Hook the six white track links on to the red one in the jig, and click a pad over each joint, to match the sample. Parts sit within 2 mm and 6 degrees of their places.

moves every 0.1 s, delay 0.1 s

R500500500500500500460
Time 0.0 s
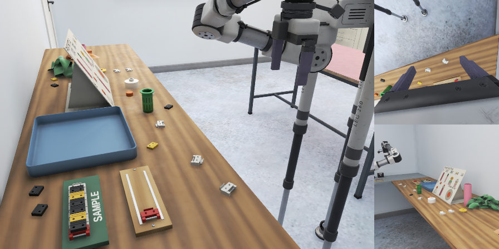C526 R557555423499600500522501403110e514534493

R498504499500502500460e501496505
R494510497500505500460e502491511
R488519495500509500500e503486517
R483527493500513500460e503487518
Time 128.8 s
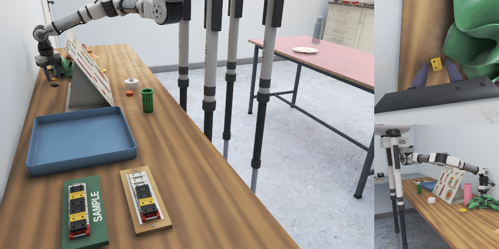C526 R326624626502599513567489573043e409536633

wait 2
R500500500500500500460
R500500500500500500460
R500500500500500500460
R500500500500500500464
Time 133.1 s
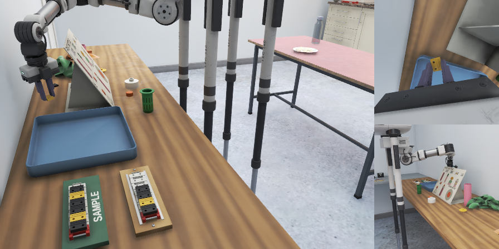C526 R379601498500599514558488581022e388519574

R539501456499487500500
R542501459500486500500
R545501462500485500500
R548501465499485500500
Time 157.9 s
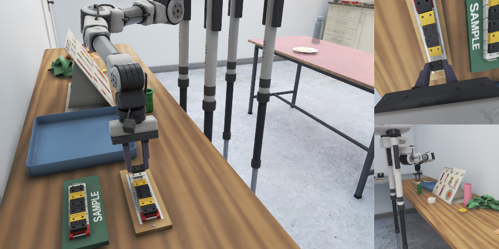C526 R468613412506599486406501467031e426537500

hold
hold
R499504497
R499509494
R500511495
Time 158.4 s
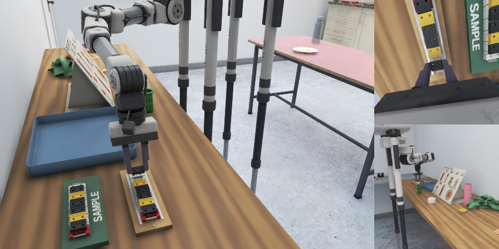C526 R468615411506599486406501467031e428538499

R500508498
R500506500
R500506500
R500508500
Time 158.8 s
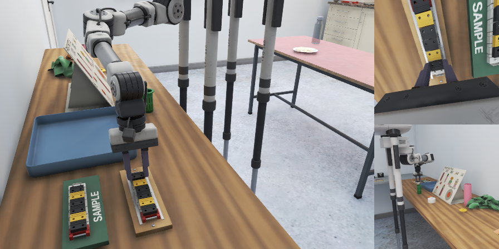C526 R468618410506599486406501467031e428540499

R500508500
R500507500
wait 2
R500503500
R499500500
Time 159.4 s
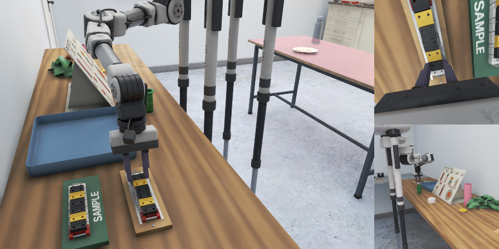C526 R468619410506599486406501467031e429540499

R499499500
hold
R500499500
hold
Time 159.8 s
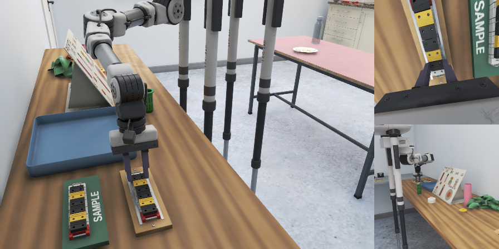C526 R468619410506599486406501467031e428540499

hold
R500500500500500500522
hold
hold
hold
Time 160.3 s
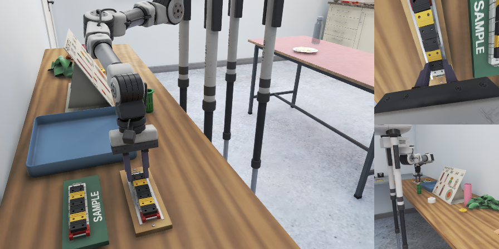C526 R468619410506599486406501467031e428540499

hold
hold
R500498500
R500492500
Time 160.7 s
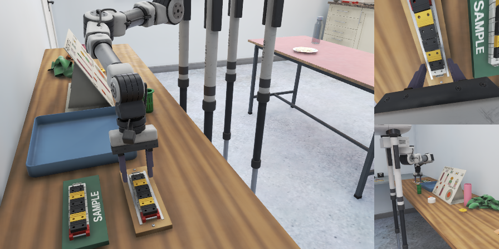C526 R468618410506599486406501467053e428540499

R500484500
R500475500
R500467500
R499460500
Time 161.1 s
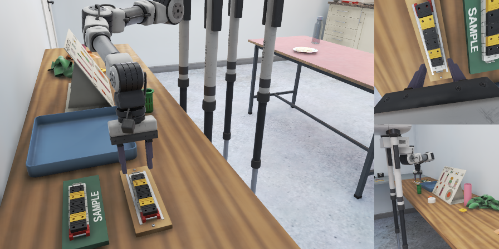C526 R468608410506599486406501467053e427534499

R499457500
R500459499
R501466499
R500476500
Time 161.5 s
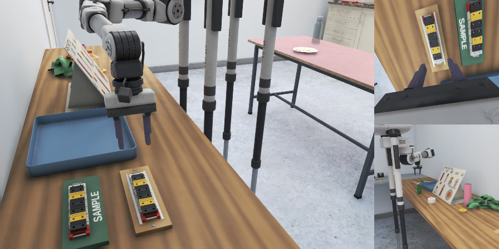C526 R468591410506599486406501467053e427526500

R500486500
R500494500
hold
hold
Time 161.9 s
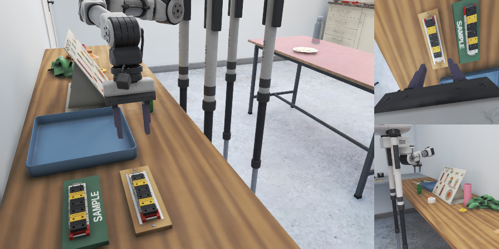C526 R468587410506599486406501467053e427524501

hold
hold
hold
hold
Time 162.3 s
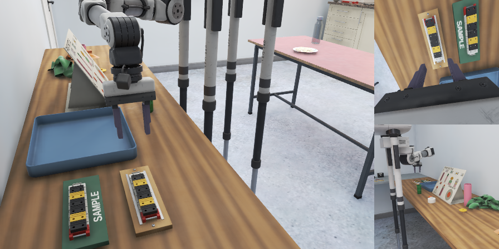C526 R468587410506599486406501467053e427524501

hold
hold
hold
hold
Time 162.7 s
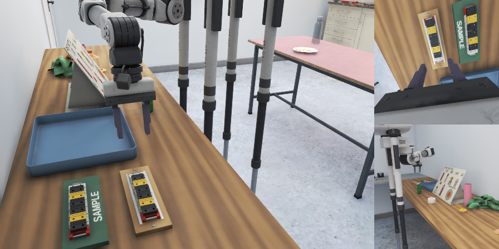C526 R468587410506599486406501467053e427524501

done
